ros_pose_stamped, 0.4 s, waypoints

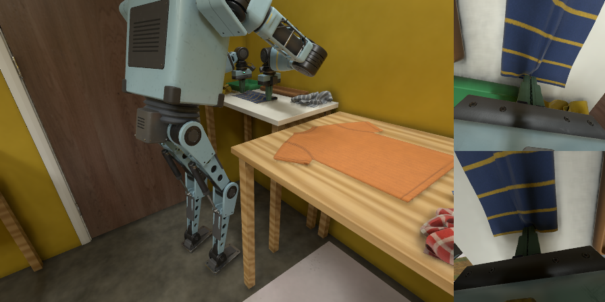R 426 -105 816, 0 1 -100, 97 -26 0, 0. L 492 129 816, 0 0 -100, -96 27 0, 2. Base. Camera -597 -796 1127, 63 63 -44, 69 -73 -6
right_pose: {position: {x: 0.4260, y: -0.1050, z: 0.8164}, orientation: {x: -0.793, y: -0.609, z: -0.004, w: 0.003}}
right_gripper: {position: 0.0002}
left_pose: {position: {x: 0.4919, y: 0.1292, z: 0.8164}, orientation: {x: 0.605, y: -0.796, z: 0.001, w: 0.003}}
left_gripper: {position: 0.0017}
base: {forward: 0.0000, left: 0.0000, turn_left: 0.000}

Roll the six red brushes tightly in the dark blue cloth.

right_pose: {position: {x: 0.4289, y: -0.1054, z: 0.8160}, orientation: {x: -0.793, y: -0.609, z: -0.004, w: 0.002}}
right_gripper: {position: 0.0016}
left_pose: {position: {x: 0.4940, y: 0.1290, z: 0.8163}, orientation: {x: 0.605, y: -0.796, z: 0.000, w: 0.003}}
left_gripper: {position: 0.0027}
